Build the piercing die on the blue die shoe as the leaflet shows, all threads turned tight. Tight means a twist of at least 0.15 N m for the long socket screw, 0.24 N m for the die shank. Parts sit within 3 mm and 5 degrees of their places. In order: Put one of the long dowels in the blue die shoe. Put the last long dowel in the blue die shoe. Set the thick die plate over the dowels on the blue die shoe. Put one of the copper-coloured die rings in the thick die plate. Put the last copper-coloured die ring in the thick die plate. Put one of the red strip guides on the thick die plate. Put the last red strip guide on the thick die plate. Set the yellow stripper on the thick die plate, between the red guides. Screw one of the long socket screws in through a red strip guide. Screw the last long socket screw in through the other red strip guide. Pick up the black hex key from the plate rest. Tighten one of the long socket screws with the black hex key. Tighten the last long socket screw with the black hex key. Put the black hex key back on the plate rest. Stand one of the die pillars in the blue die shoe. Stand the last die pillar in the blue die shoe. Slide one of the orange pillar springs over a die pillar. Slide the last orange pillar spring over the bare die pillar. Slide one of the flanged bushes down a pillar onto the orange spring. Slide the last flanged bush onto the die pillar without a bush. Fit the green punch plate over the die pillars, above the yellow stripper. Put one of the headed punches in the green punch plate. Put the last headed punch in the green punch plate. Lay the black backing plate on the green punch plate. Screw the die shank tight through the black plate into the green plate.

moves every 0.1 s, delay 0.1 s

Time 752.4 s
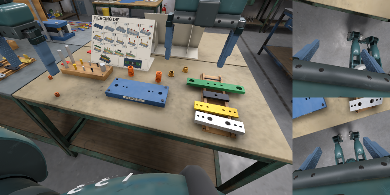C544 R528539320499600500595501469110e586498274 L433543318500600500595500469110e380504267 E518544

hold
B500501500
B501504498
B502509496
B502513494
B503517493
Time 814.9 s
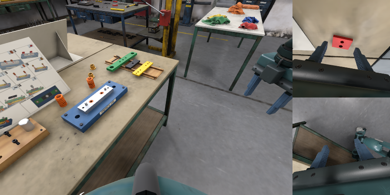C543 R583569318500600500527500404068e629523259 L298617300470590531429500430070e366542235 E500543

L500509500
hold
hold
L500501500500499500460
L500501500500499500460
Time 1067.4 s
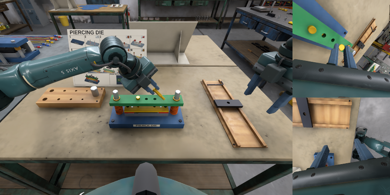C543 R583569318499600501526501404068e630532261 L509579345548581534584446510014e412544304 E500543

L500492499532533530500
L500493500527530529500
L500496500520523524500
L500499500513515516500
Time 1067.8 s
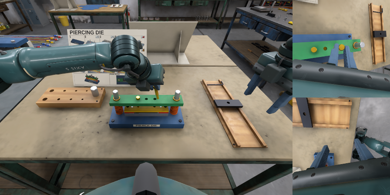C543 R583569318499600501526501404068e630532261 L509576345534580549591486460014e417534306 E500543

L500500499506508508500
hold
L500500500
hold
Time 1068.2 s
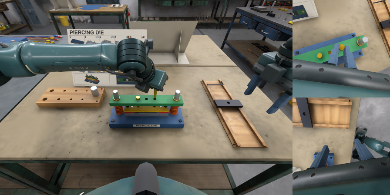C543 R583569318499600501526501404068e630532261 L509576345530580552587499451014e418533306 E500543

hold
L500504500501499500500
L500508500502499500500
L500511500
L500511500
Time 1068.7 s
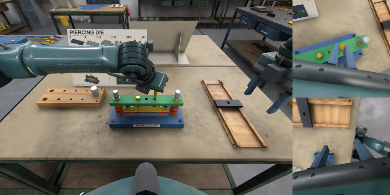C543 R583569318499600501526501404068e630532261 L509578345530579554588500452014e418534306 E500543

L500512500
L500513500
L500516500
L500518500
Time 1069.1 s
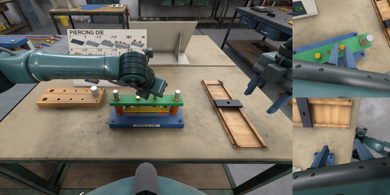C543 R583569318499600501526501404068e630532261 L509584345530579554588500452014e419537306 E500543

L501517500
L501512499
L500506499
hold
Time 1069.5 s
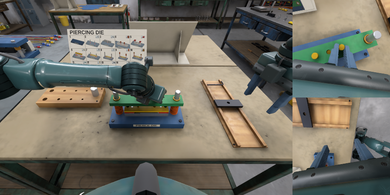C543 R583569318499600501526501404068e630532261 L509590345529579554588500452014e419540307 E500543

hold
L501501499500500500518
hold
hold
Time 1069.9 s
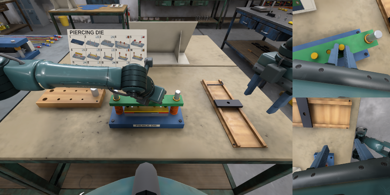C543 R583569318499600501526501404068e630532261 L509590345529578555588500452024e419540307 E500543

hold
L500501500
hold
hold
R503506507500501500492 L500490501
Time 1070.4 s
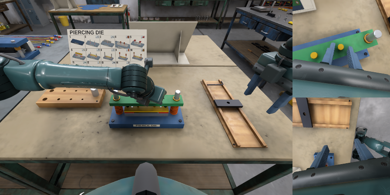C543 R583569318499600501526501404068e630532261 L509590345530578554588500452032e419540307 E500543

R506514516500503500500 L497479500499499500500
R510524526500505500500 L486472497495494497500
R512532535500507500500 L472474493490487495500
R514538542500508500500 L457481489486480493500
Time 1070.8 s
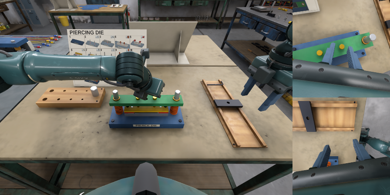C543 R586578328499600500520500402060e628534266 L503580343528581551591493460032e414535305 E500543

R516541546501508500500 L449488486483475491500
R517541546501508500500 L445493485482472491500e460496477
R517541546501508499500 L444494484482471493500
R516539543501508499500 L443494484483471494500
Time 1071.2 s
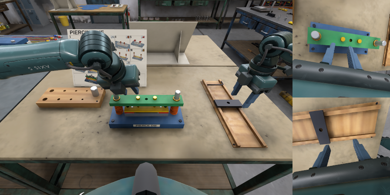C543 R593595347499600500508500400060e622539277 L481576337521589540597477501032e398534295 E500543

R514534538501507500500 L443495484483471495500
R511524529501506500500 L443494484484469496500
R507516519 L444494483485469497500
R503508509501502499500 L443494483485469498500
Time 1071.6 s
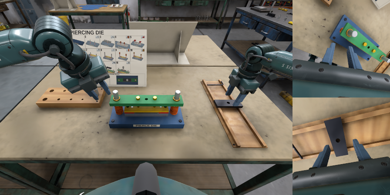C543 R598606360499600500500500400060e614544286 L458574330514596526585475546032e384534283 E500543

R501503503 L443494484486468499500
L443494484486468501500
L444493484487468502500e483496471
L447494485488470503500
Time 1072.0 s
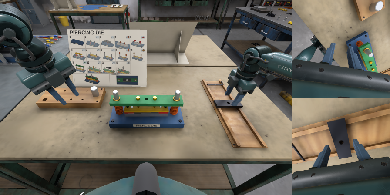C543 R598607360499600501499501400060e614544287 L435571323506599511556487582032e375533270 E500543

L451494486490472504500
L463496489493479504500
L476497493495486503500
L488498497
